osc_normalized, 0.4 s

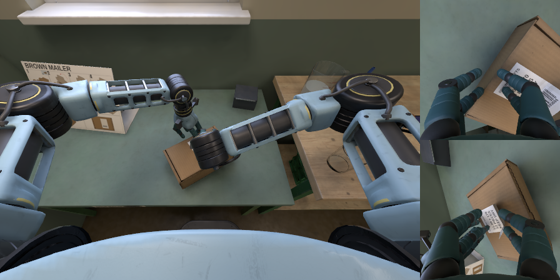R 400 4 146, 56 1 -83, -83 0 -56, 26, tips 18 -21 131, 19 22 130, -19 33 133, -19 -21 131. L 478 86 99, -1 -2 -100, -45 -89 2, 24, tips 18 19 131, 19 -21 132, -19 -19 131, -19 31 133. Base. Head 0 57. Camera 121 1 609, 54 0 -84, 0 -100 0

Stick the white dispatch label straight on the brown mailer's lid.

[0.052, -0.473, 0.099, 0.004, 0.231, 0.001, 0.54, 0.000, 0.000, 0.000, 0.000, -0.004, 0.007, 0.000, -0.035, -0.010, 0.000, 0.000, 0.000, 0.002, -0.008, 0.000, 0.000, 0.000, 0.000, 0.60, 0.000, 0.000, 0.000, 0.000, 0.000, 0.000, 0.000, 0.000, 0.000, 0.000, -0.035, -0.011, 0.000, 0.000, 0.000, 0.000, 0.000]
